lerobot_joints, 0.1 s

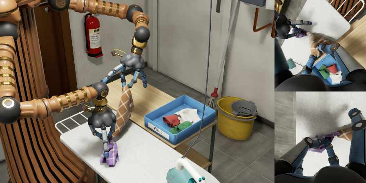R joints 61 68 -106 117 63 -86 27, 560 -251 952, 0 0 -100, 85 53 0, 0, tips 0 6 171, 115 0 177, 11 16 183, -116 0 177. L joints 39 74 -88 109 95 -80 37, 575 3 1120, -21 -38 -90, -85 52 -2, 0, tips 0 5 176, 139 0 161, 0 -13 178, -140 0 160. Torso joints 482. Base. Camera 1269 -1575 2124, -32 80 -52, 93 36 -2
{"right_j1.pos": 61.5, "right_j2.pos": 68.5, "right_j3.pos": -106.3, "right_j4.pos": 116.5, "right_j5.pos": 63.3, "right_j6.pos": -85.9, "right_j7.pos": 27.3, "right_grip.pos": 0, "right_thumb_x.pos": 0.0, "right_thumb_y.pos": 6.3, "right_thumb_z.pos": 170.9, "right_index_x.pos": 115.4, "right_index_y.pos": -0.1, "right_index_z.pos": 177.3, "right_middle_x.pos": 10.8, "right_middle_y.pos": 15.8, "right_middle_z.pos": 183.3, "right_ring_x.pos": -115.9, "right_ring_y.pos": 0.0, "right_ring_z.pos": 176.9, "left_j1.pos": 39.0, "left_j2.pos": 74.0, "left_j3.pos": -88.0, "left_j4.pos": 108.8, "left_j5.pos": 95.0, "left_j6.pos": -80.4, "left_j7.pos": 36.6, "left_grip.pos": 0, "left_thumb_x.pos": 0.0, "left_thumb_y.pos": 5.4, "left_thumb_z.pos": 175.5, "left_index_x.pos": 138.7, "left_index_y.pos": -0.2, "left_index_z.pos": 161.2, "left_middle_x.pos": 0.1, "left_middle_y.pos": -12.5, "left_middle_z.pos": 177.9, "left_ring_x.pos": -140.2, "left_ring_y.pos": 0.1, "left_ring_z.pos": 160.4, "t1.pos": 482.2, "forward.pos": 0.0, "left.pos": 0.0, "turn_left.pos": 0.0}

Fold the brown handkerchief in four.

{"right_j1.pos": 59.4, "right_j2.pos": 66.9, "right_j3.pos": -108.2, "right_j4.pos": 115.9, "right_j5.pos": 61.0, "right_j6.pos": -84.8, "right_j7.pos": 29.6, "right_grip.pos": 0, "right_thumb_x.pos": 0.0, "right_thumb_y.pos": 16.6, "right_thumb_z.pos": 163.0, "right_index_x.pos": 115.1, "right_index_y.pos": 0.0, "right_index_z.pos": 177.5, "right_middle_x.pos": -0.3, "right_middle_y.pos": -30.5, "right_middle_z.pos": 149.3, "right_ring_x.pos": -115.6, "right_ring_y.pos": 0.0, "right_ring_z.pos": 177.4, "left_j1.pos": 39.5, "left_j2.pos": 74.7, "left_j3.pos": -88.5, "left_j4.pos": 109.9, "left_j5.pos": 94.0, "left_j6.pos": -80.7, "left_j7.pos": 39.0, "left_grip.pos": 0, "left_thumb_x.pos": 0.0, "left_thumb_y.pos": 1.4, "left_thumb_z.pos": 173.1, "left_index_x.pos": 140.0, "left_index_y.pos": -0.2, "left_index_z.pos": 160.1, "left_middle_x.pos": 0.3, "left_middle_y.pos": -0.7, "left_middle_z.pos": 171.0, "left_ring_x.pos": -141.1, "left_ring_y.pos": -0.5, "left_ring_z.pos": 159.5, "t1.pos": 482.8, "forward.pos": 0.0, "left.pos": 0.0, "turn_left.pos": 0.0}
